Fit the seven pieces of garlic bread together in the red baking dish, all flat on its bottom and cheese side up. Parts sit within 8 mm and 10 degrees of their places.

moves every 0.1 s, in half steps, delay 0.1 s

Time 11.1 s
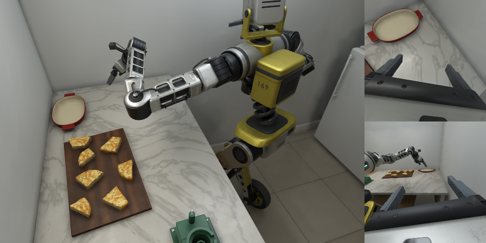C540 R564623567407507465464482592110e660666553 L420656505446579528546500589110e459632421

L407544485500462500500
L409544485500462500500
L413542484500460500500
L415542484500460500500
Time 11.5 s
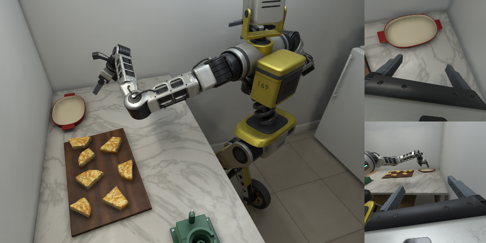C540 R564623567407507465464483592110e660666553 L400665502441580512519500598110e458638430

L419542486500462500500
L421542487500462500500
L427540487500464500500
L437538489500466500500e494486570
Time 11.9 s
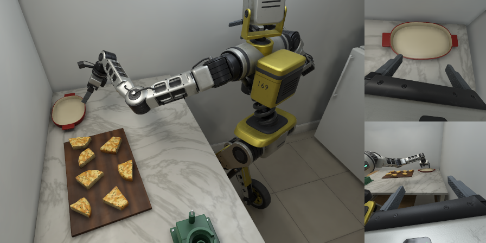C540 R564623567407507465464483592110e660666553 L382674499441581495491500600110e456642444

L455528493500474500500e496478554
L470514495502484502500e496486538
L486504498e498496518
L494500499500498500500e499496506
